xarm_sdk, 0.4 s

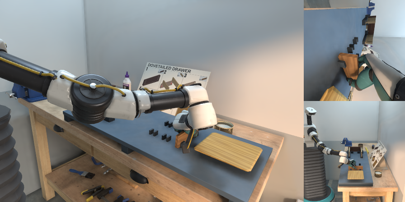R 457 -666 86, 71 -22 -67, 29 96 0, 30, tips 15 24 124, 24 69 126, 7 69 125, -10 40 66, -22 39 59. Base. Camera -281 -792 462, 88 34 -32, 38 -93 4
arm.set_servo_cartesian([456.6, -666.5, 85.6, 180.0, 48.1, 163.1])
arm.set_gripper_position(267)
arm.move_thumb(15.0, 24.1, 124.1)
arm.move_index(23.8, 69.4, 125.6)
arm.move_middle(6.6, 69.2, 124.9)
arm.move_ring(-10.1, 40.3, 66.2)
arm.move_little(-21.6, 39.0, 59.4)
base.move(0.0, 0.0, 0.0)

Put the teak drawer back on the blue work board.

arm.set_servo_cartesian([455.4, -664.6, 86.1, 180.0, 48.1, 163.1])
arm.set_gripper_position(253)
arm.move_thumb(15.0, 26.1, 124.1)
arm.move_index(23.8, 66.4, 125.6)
arm.move_middle(6.5, 67.2, 124.9)
arm.move_ring(-10.2, 40.4, 65.4)
arm.move_little(-21.2, 39.5, 59.2)
